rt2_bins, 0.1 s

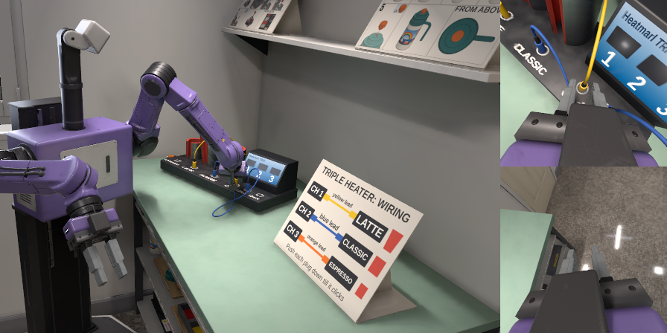R 658 -328 190, 68 -11 -73, -16 -99 0, 30. L 316 493 76, -34 63 -70, 88 48 1, 30. Base. Camera 1308 -805 688, -55 77 -32, 80 60 6

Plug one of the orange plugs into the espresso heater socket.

0 128 128 128 128 128 128 173 131 123 139 128 128 128 175 128 128 128
